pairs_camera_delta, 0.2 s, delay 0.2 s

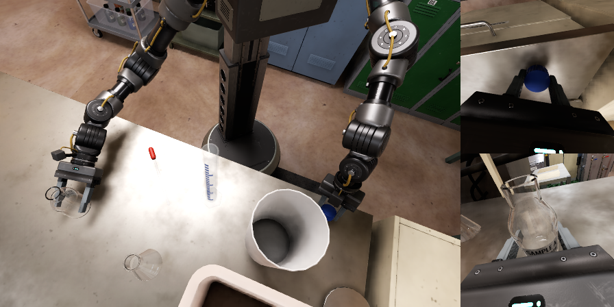R -464 151 683, -19 96 -19, -98 -19 2, 68. L 309 182 746, -9 74 67, 76 49 -43, 46. Camera 753, 6 -45 -89

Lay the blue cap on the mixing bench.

R: position x=+1 y=-1 z=-3 rotation rx=+0.1 ry=-0.1 rz=+0.0 grip=-10 | L: position x=-2 y=+0 z=-2 rotation rx=-0.1 ry=+0.0 rz=+0.1 grip=-10
